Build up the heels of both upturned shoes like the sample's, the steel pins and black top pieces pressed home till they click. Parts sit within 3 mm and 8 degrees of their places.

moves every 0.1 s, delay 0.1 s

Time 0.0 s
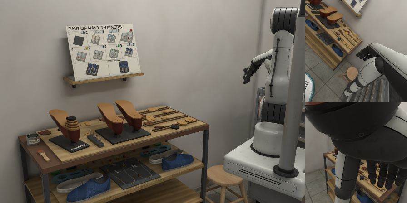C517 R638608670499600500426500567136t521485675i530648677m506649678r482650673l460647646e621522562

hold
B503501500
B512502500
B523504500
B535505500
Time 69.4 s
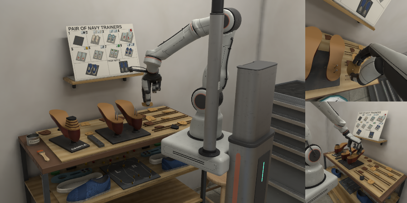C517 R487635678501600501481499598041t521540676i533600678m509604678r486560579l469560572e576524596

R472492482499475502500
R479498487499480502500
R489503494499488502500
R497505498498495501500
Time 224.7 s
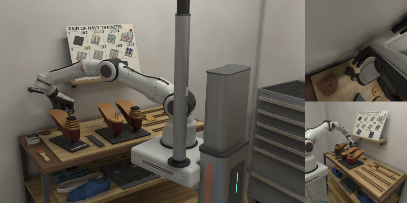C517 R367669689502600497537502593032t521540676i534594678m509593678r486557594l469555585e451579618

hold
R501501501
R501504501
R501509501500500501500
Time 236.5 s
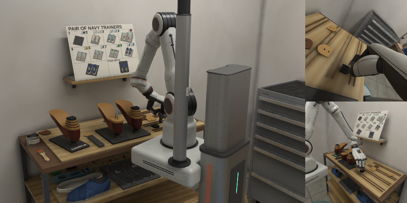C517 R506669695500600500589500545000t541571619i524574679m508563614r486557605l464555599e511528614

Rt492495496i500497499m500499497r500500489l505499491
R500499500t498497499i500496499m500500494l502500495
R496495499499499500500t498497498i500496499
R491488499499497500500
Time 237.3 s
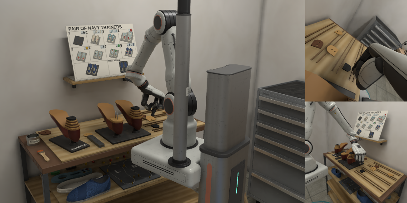C517 R494656694500600498582501558000t531563614i525567676m508562606r486557594l468555585e513525605

R459468490498488500500
R456471488499487500500
R455478485499487500500
R452484483499488500500
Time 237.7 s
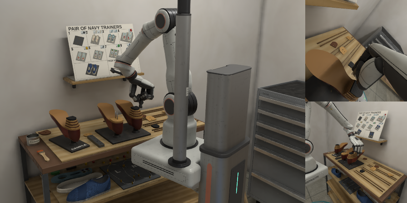C517 R475644689502600497569501572000t530562614i525567676m508562606r486557594l468555585e514524599

R450489482499488500500
R450492482499488499500
R450493482499488500500
R449493481500488500500
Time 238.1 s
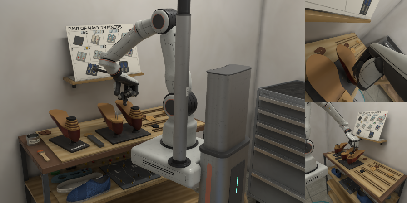C517 R453639681504600497555500583000t530562614i525567676m508562606r486557594l468555585e509525598

R450493481500488500500
R450493481500488499500
R451493481500488499500
R451493481500488499500
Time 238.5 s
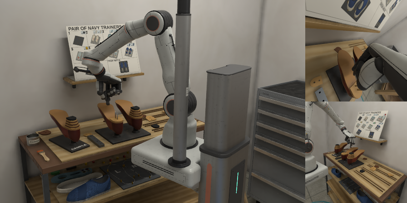C517 R434636673507600499541498591000t530562614i525567676m508562606r486557594l468555585e503526598

R451493482501488498500
R450494481502488497500
R450496481502487497500
R449498484502487498500
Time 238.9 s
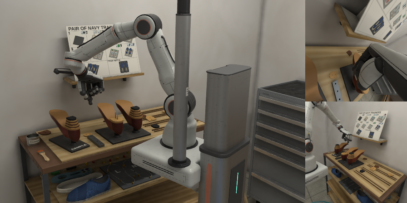C517 R409633664513599504521493598000t530562614i525567676m508562606r486557594l468555585e489531598

R448499489502487498500
R448500495501487498500
R449501503500487498500
R450502511500487498500
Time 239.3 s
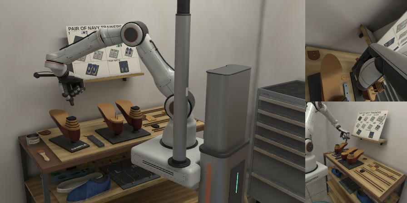C517 R386634662517598509501491600000t530562614i525567676m508562606r486557594l468555585e475540599

R451503516499487499500
R452505519498487500500
R455510520497487501500
R458518519497486502500
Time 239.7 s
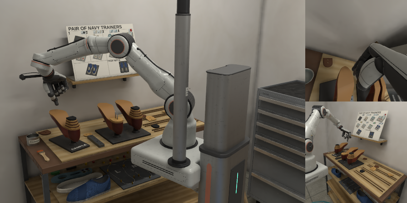C517 R364636669519598509481495598000t530562614i525567676m508562606r486557594l468555585e461554604

R465529513497486502500
R472538506497487501500
R478544502497487501500
R483547501497487502500
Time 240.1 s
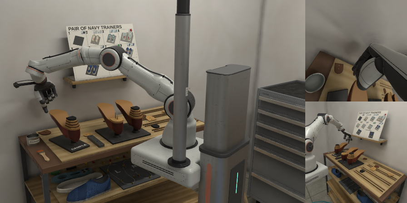C517 R350652671519598508462500592000t530562614i525567676m508562606r486557594l468555585e453567608

R490547502497490503500
R497543503497494503500
R501532503498497503500
R502520503498499503500
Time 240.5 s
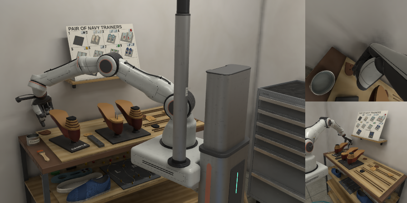C517 R347670672517598506452503588000t530562614i525567676m508562606r486557594l468555585e451573611

R502509502
hold
hold
hold
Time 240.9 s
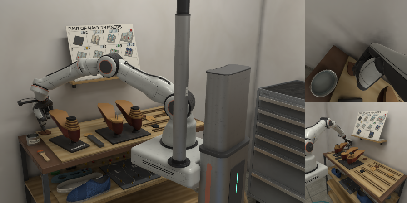C517 R347673672515599504452503588000t530562614i525567676m508562606r486557594l468555585e451573611

hold
hold
R503499501
hold
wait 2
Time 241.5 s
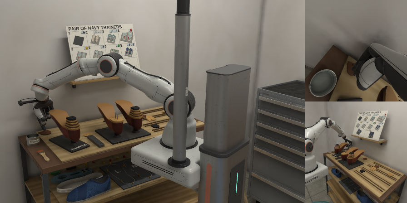C517 R348673672515599504452503588000t530562614i525567676m508562606r486557594l468555585e451573611

R498501499
R493503497
R489505496500500501500
R486505496
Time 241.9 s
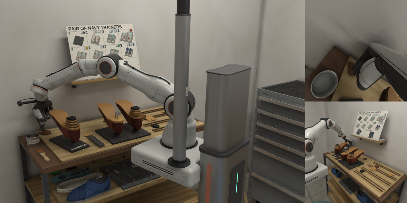C517 R345674671515599504452503588000t530562614i525567676m508562606r486557594l468555585e449576611

R486506495
R487506495
R493505497
R499505500
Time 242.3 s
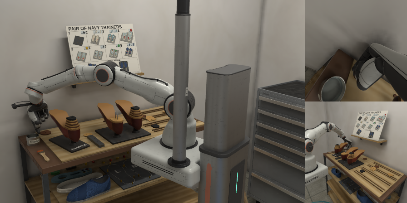C517 R339677669515599504452503588000t530562614i525567676m508562606r486557594l468555585e446585611

R504502503500499500500
R509501505500498499500
R513501508501497498500i499503501
R516502510501497497500i499504501
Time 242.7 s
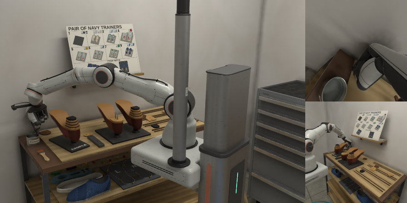C517 R339678670515599505450503587000t530562614i525565676m508562606r486557594l468555585e446584611

R516502510500496496500
R516502510500496496500i499505502
R514502508502497495500
R512502506504499494500i499506502
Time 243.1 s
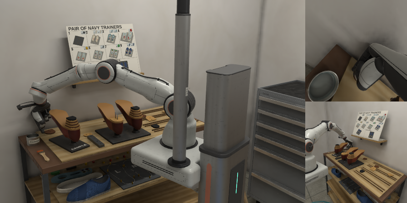C517 R345678674519598507446505584000t530562614i525565676m508562606r486557594l468555585e448579613

R510502504505500493500
R509503504505500492500i499504501
R508503504505499492500i499505501
R508503504506499492500i499504501
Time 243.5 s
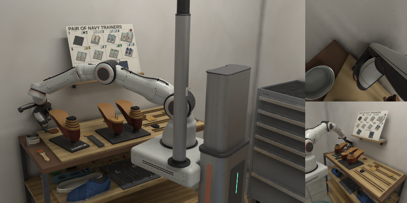C517 R349678677529595514445504583000t530562614i525567676m508562606r486557594l468555585e447583612

R508503503506500492500i499507502
R508503503505500492500i498509503
R509504504506500492500
R509504504506500492500
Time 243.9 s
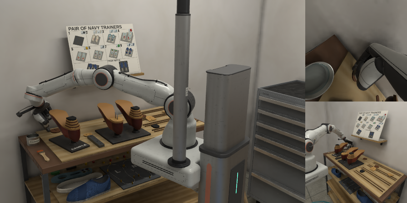C517 R351677678538590522445503583000t530562614i524570677m508562606r486557594l468555585e444589610

R508504504505500492500i499504501
R509504504505500493500i500501500
R508504503505500494500
R507503502503500495500i500499500
